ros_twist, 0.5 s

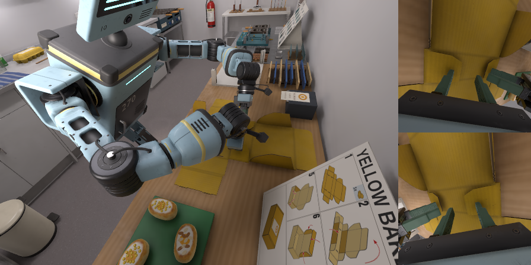R 583 -57 38, 4 49 -87, 4 -87 -49, 50. L 580 46 41, 6 -50 -86, -2 -87 50, 50. Base. Camera 645 -554 533, -31 68 -67, 94 33 -9

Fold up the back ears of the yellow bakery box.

right_twist: {linear: {x: -0.015, y: -0.013, z: 0.109}, angular: {x: -0.04, y: 0.00, z: 0.00}}
right_gripper: {position: 0.090}
left_twist: {linear: {x: -0.016, y: 0.012, z: 0.108}, angular: {x: 0.04, y: 0.02, z: 0.01}}
left_gripper: {position: 0.087}
cmd_vel: {linear: {x: 0.000, y: 0.000}, angular: {z: 0.000}}
